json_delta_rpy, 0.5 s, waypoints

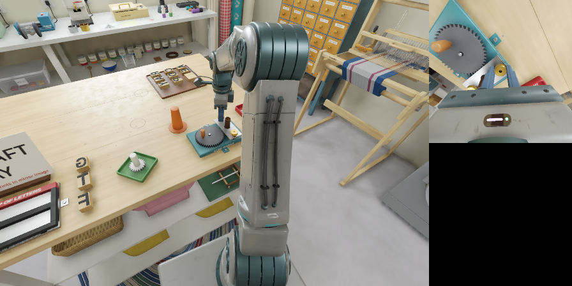R 553 -146 59, 0 -1 -100, 88 -47 0, 26. Base. Head -23 47. Camera -18 119 568, 63 -26 -73, -38 -92 0

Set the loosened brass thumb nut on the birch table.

{"arm": {"position": {"x": -0.1, "y": 1.0, "z": 2.3}, "rotation": {"roll": 0.3, "pitch": 0.0, "yaw": 64.4}, "grip": 0.00}, "head": {"pan": 0.1, "tilt": -0.1}}
